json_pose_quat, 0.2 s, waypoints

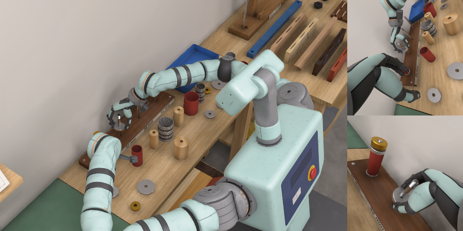R 619 16 76, -10 25 -96, 92 38 0, 34, tips 13 17 104, 18 64 105, 4 64 105. L 488 202 163, 0 0 -100, -64 77 0, 48, tips 13 -9 104, 18 -69 105, 3 -70 105. Base. Camera -167 884 1350, 38 -58 -72, -82 -57 3
{"right": {"position": [0.619, 0.016, 0.076], "rotation": [0.113, -0.552, -0.823, -0.075], "gripper": 0.034, "thumb": [0.013, 0.017, 0.104], "index": [0.018, 0.064, 0.105], "middle": [0.004, 0.064, 0.105]}, "left": {"position": [0.488, 0.202, 0.163], "rotation": [0.001, 0.340, -0.940, 0.002], "gripper": 0.048, "thumb": [0.013, -0.009, 0.104], "index": [0.018, -0.069, 0.105], "middle": [0.003, -0.070, 0.105]}, "base": [0.000, 0.000, 0.000]}

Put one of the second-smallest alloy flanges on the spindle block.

{"right": {"position": [0.619, 0.015, 0.056], "rotation": [0.125, -0.551, -0.821, -0.083], "gripper": 0.019, "thumb": [0.013, 0.026, 0.103], "index": [0.017, 0.059, 0.104], "middle": [0.004, 0.061, 0.105]}, "left": {"position": [0.489, 0.202, 0.163], "rotation": [0.001, 0.340, -0.940, 0.000], "gripper": 0.049, "thumb": [0.014, -0.009, 0.104], "index": [0.018, -0.070, 0.105]}}
